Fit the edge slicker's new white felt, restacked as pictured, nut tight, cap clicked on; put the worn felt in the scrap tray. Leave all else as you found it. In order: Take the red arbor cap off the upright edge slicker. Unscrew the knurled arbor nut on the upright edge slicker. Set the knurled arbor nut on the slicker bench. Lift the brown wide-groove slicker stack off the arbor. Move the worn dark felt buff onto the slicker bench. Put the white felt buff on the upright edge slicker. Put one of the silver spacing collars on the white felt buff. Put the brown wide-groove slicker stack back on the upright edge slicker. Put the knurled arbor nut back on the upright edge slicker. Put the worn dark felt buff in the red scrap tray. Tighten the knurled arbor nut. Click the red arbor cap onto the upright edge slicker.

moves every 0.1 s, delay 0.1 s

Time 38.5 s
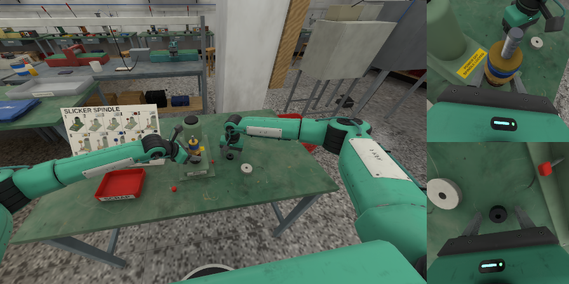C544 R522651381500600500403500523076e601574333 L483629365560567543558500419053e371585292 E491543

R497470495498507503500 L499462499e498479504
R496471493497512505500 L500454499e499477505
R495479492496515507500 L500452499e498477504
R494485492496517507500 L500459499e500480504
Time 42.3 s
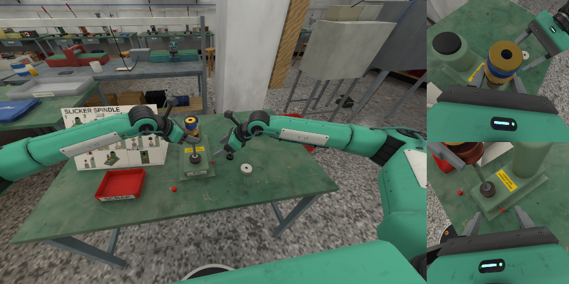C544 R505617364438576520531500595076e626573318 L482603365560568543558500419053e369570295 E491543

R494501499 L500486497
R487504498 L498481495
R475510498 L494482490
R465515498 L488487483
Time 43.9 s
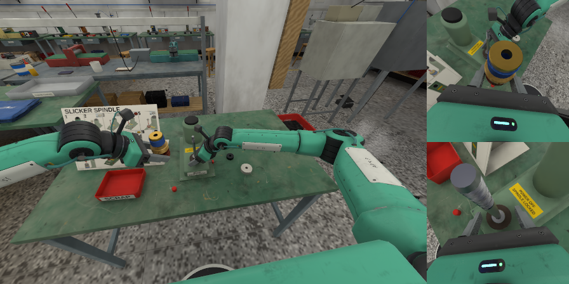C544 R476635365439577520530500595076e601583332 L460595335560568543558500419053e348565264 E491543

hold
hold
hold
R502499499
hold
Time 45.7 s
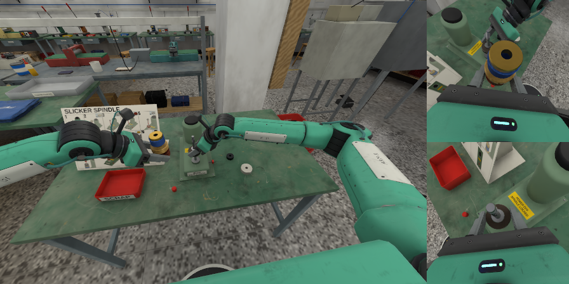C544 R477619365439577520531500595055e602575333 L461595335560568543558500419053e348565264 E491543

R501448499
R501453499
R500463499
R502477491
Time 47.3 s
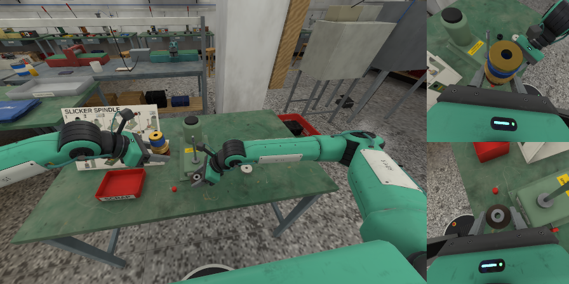C544 R482633331435576504506500600055e611583327 L461595335560568543558500419053e348565264 E491543

R502534491
R501525497500499500500e497510498
R501515499
R501506500
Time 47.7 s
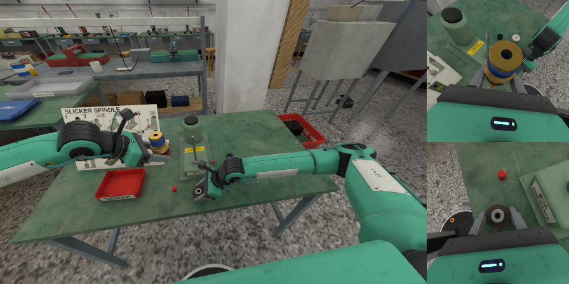C544 R483649327435576500501500600055e610592324 L460595335560568543558500419053e347565264 E491543

hold
hold
R500500499500500500523
hold
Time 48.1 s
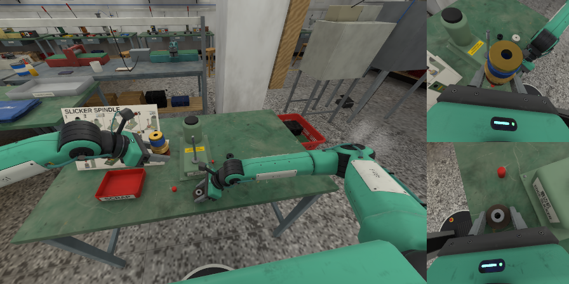C543 R483650327435576500500500600055e610592324 L460595335560568543558500419053e348565265 E491543

hold
hold
R503496499
R508490499
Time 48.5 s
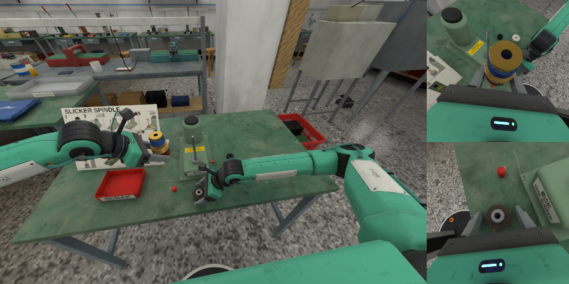C544 R483650327435576500500500600078e610592324 L461595335560568543558500419053e348565264 E491543

R518483501500502500500
R529478505500504500500
R538480510500506501500
R545488516501510502500e540484473
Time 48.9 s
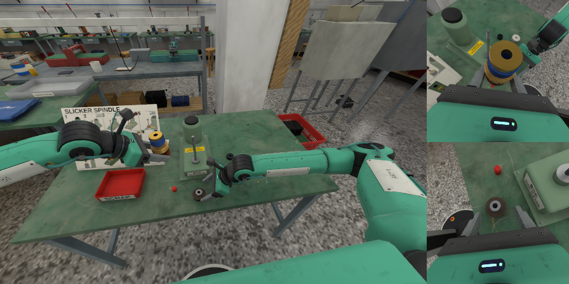C544 R492643329435576503504500600078e618588321 L461595335560568543558500419053e348565264 E491543

R548495520501513502500e540486469
R548497521501513502500e536487468
R548498522501513502500e533487467
R548498522500514502500
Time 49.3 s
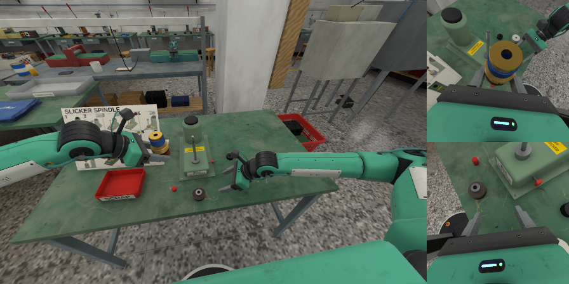C544 R512641338435574516523499597078e635581308 L460595335560568543558500419053e347565264 E491543

R548497521500514501500
R548497522501514501500
R548497522501514502500
R546498521501513502500
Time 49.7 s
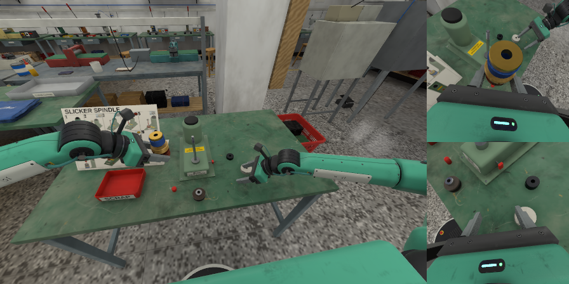C543 R533640348438572530543500590078e647576293 L460595335560568543558500419053e347565265 E491543

R540498518501512501500
R527498512500508501500
R515498506500505501500
R506499502
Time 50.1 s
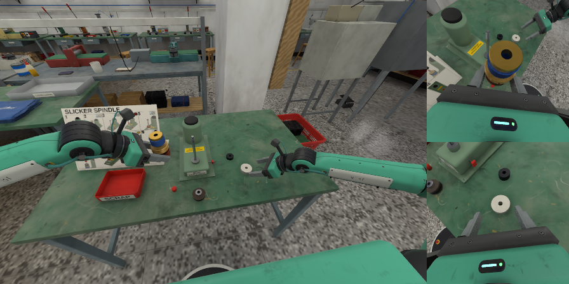C543 R548639355441571539556501583078e653572283 L460595335560568543558500419053e347565265 E491543

hold
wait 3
R499499499
R498499499
hold
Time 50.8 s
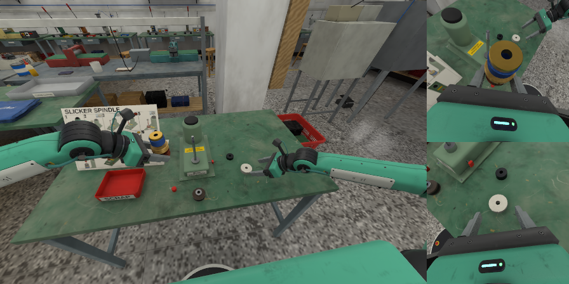C543 R549639355441570540557501582078e653572282 L460595335560568543558500419053e347565265 E491543

hold
hold
R495503503
R490509507
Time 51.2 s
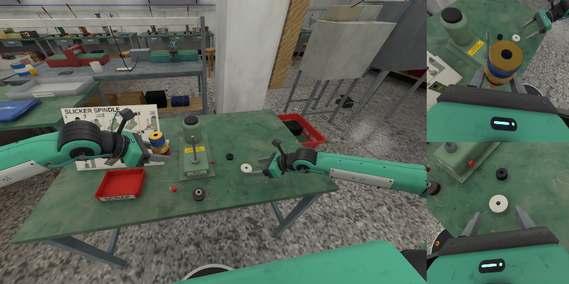C543 R548640356441570540557501582078e653572282 L460595335560568543558500419053e347565265 E491543

R483517511e487512523
R479522513501500499500e483514528
R482519511e484515523
R489513507
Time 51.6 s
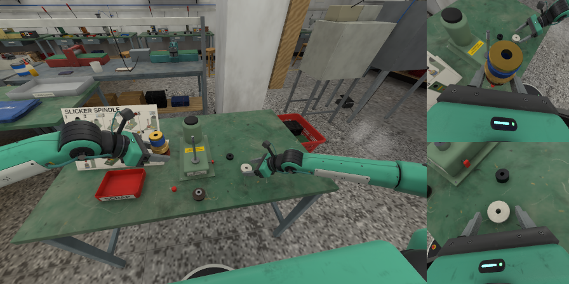C544 R541648361442571540556500583078e648576290 L460595335560568543558500419053e347565265 E491543

R495506503
hold
hold
hold
hold
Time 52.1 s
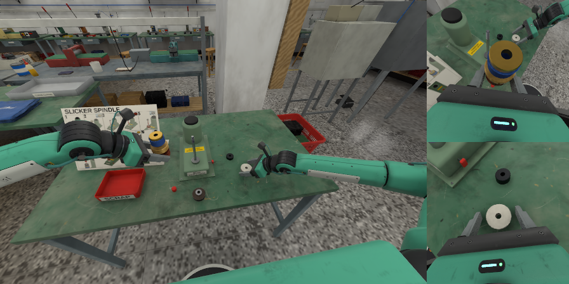C543 R539650362442571540557500582078e646580294 L460595335560568543558500419053e347565265 E491543

hold
R501499499
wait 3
R500499499500500500460
R500499499500500500460
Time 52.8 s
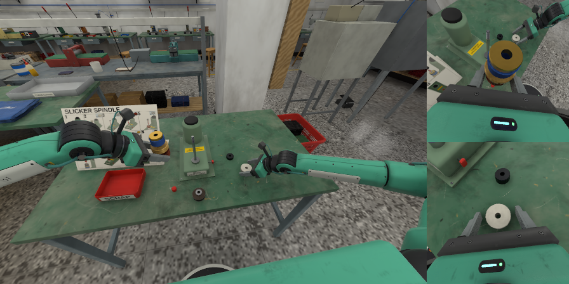C543 R539650362442571540557500582078e646580294 L460595335560568543558500419053e347565265 E491543

R500499499500500500460
R500499499500500500460
R500499499500500500490
R500499499500500500490
R500495499500500500490
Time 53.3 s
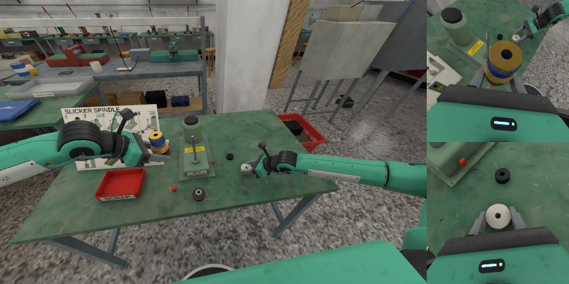C544 R539650362442571540557500582053e646579294 L460595335560568543558500419053e347565265 E491543

R499487499
R494476499500499500500
R486465499500498500500
R476460499500496500500
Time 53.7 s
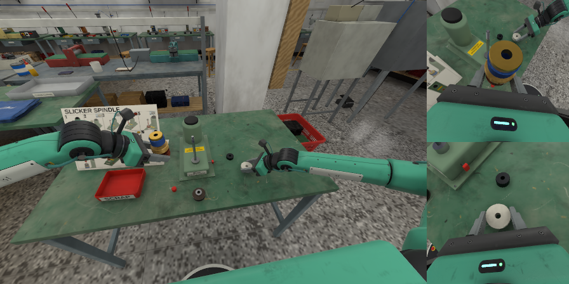C544 R538645362442571540556500583053e646578293 L460595335560568543558500419053e347565265 E491543

R467460498500494500500e487491522
R462462498500494500500
R461463498500493500500
R461463498500493501500
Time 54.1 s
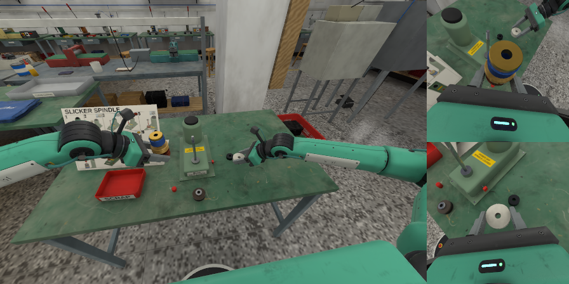C543 R525629362439571535550500587053e642574301 L460595335560568543558500419053e347565265 E491543

R461462498501494501500
R462462497501494500500
R462462497500493500500e474487528
R463464498500493500500e470485528
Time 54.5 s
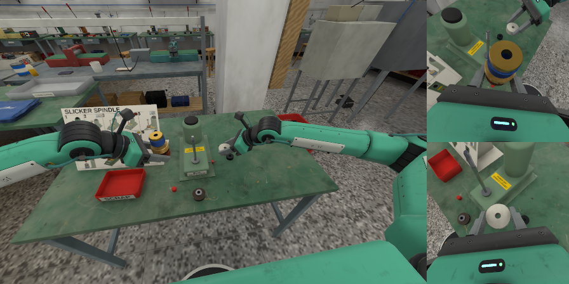C544 R509613361436571530541499591053e632572313 L460595335560568543558500419053e347565264 E491543

R463464499500494500500e471485526
R468469498500495501500
R478478498500496501500
R489487498
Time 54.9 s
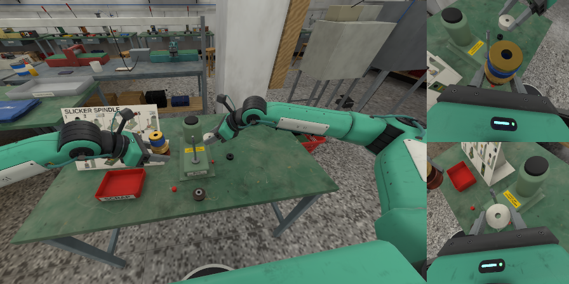C544 R493598361433571523533500595053e621565324 L461595335560568543558500419053e348565264 E491543

R497494499
hold
hold
hold
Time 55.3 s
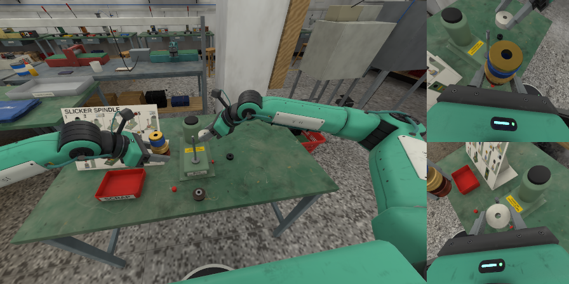C544 R490595361433571522531500595053e618564325 L460595335560568543558500419053e347565264 E491543

R494499501
R487500503
R478500506
R472501508
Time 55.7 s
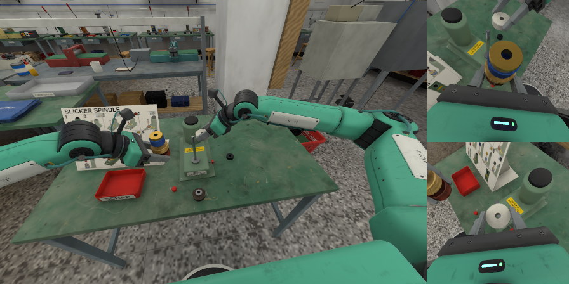C544 R486595362433571522531500595053e615565327 L460595335560568543558500419053e347565264 E491543

R475500506
R484501504501500500500
R493503502
R499507499
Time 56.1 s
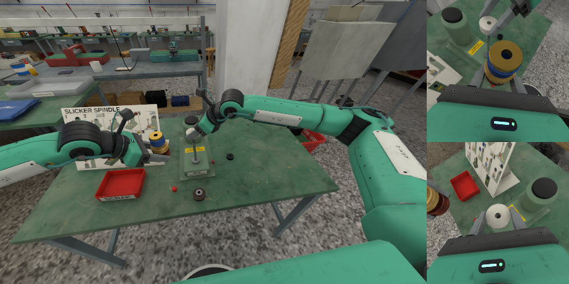C544 R477596365433571522531499595053e606565332 L461595335560568543558500419053e348565264 E491543

R501510499499500500500
R501512500
R501514500497500501500
R502515501496500502500
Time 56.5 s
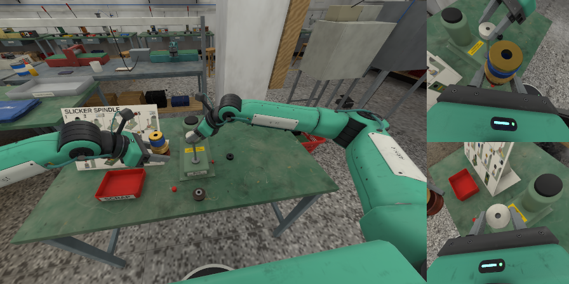C544 R477601365433571521531501595053e605567333 L460595335560568543558500419053e348565264 E491543

R502517500e500508499
R502522500
R501526500502500499500
R501529499503500499500
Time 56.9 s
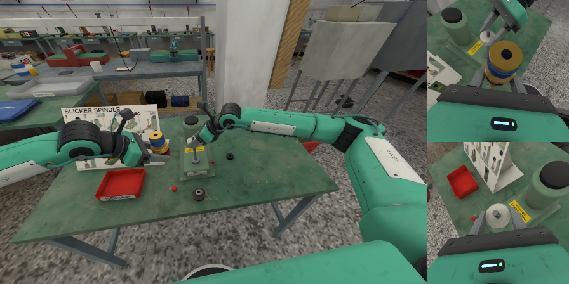C543 R477610365432570519530504595053e606571332 L461595335560568543558500419053e348565265 E491543

R501534499
R501537499502500500500
R501538498502500499500e497517498
R501536498e496515498
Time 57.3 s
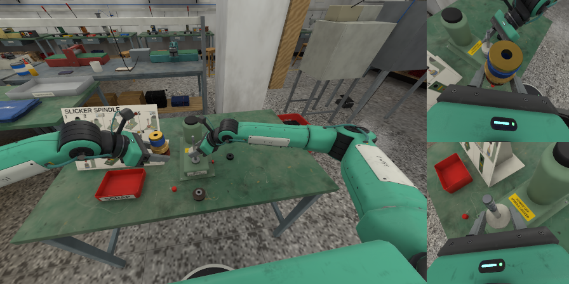C544 R477625365432570521530501595053e605579331 L461595335560568543558500419053e348565264 E491543

R501525498
R501512498
hold
hold
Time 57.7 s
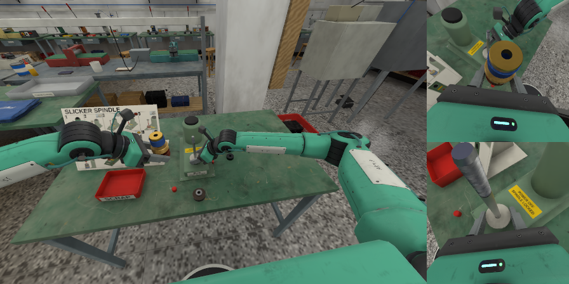C544 R477635365433571522531500595053e604584330 L461595335560568543558500419053e348565264 E491543

hold
R501499498500500500516
hold
hold
R500499499
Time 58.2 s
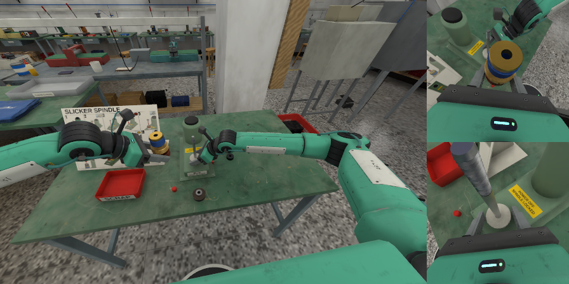C544 R477635365433571522531500595069e605585330 L461595335560568543558500419053e348565264 E491543

R503496499
R509490497
R517482493
R525474488
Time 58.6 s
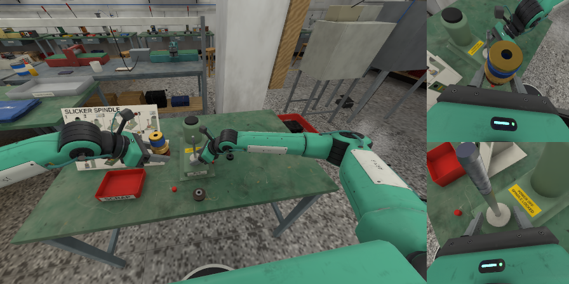C544 R479633364433571522531500595069e606584329 L461595335560568543558500419053e348565264 E491543

R525477481500497500500
R520489472500494500500
R514503463500491500500e518497489
R510513454500488500500e516502489
